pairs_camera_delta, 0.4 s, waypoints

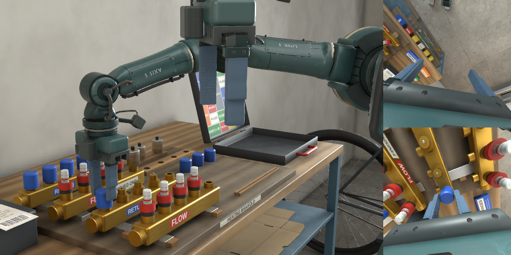R -177 129 1051, 0 97 24, 76 15 -63, 35. L 34 -28 617, 0 97 24, 20 23 -95, 110. Base. Camera 480, 0 -97 -24

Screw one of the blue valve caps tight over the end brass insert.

R: position x=+0 y=+1 z=+0 rotation rx=+0.0 ry=-26.3 rz=-6.4 grip=+13 | L: position x=+0 y=+0 z=+0 | base forward=+0 left=+0 turn_left=+0.0
